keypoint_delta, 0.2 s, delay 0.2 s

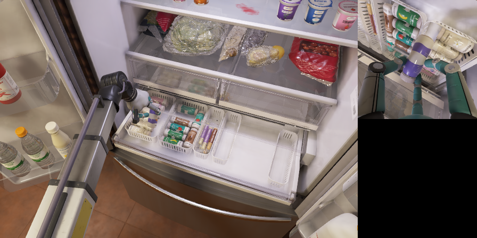R -142 852 708, 39 89 23, -82 22 53, 39, tips 0 -33 147, 21 14 145, -20 13 145. Camera 1001, -3 79 61, 100 3 0

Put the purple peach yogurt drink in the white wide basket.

R500548501489503507513496491t500512496i498490497m499493499
